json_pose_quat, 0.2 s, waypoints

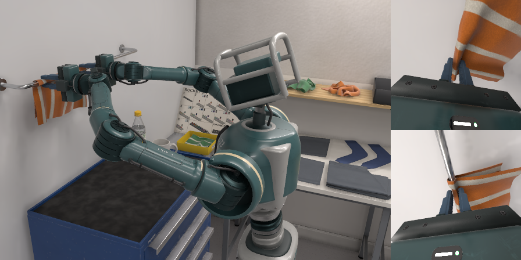R 706 -75 631, 100 1 -6, -6 1 -100, 15. L 710 115 631, 100 0 -6, -6 0 -100, 16. Base. Camera -203 1090 973, 34 -86 -37, -93 -38 2
{"right": {"position": [0.706, -0.075, 0.631], "rotation": [0.488, -0.514, 0.514, -0.482], "gripper": 0.015}, "left": {"position": [0.710, 0.115, 0.631], "rotation": [0.485, -0.513, 0.515, -0.486], "gripper": 0.016}, "base": [0.000, 0.000, 0.000]}

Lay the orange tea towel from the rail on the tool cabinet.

{"right": {"position": [0.703, -0.076, 0.632], "gripper": 0.012}, "left": {"position": [0.706, 0.114, 0.631], "rotation": [0.485, -0.513, 0.516, -0.486], "gripper": 0.014}}
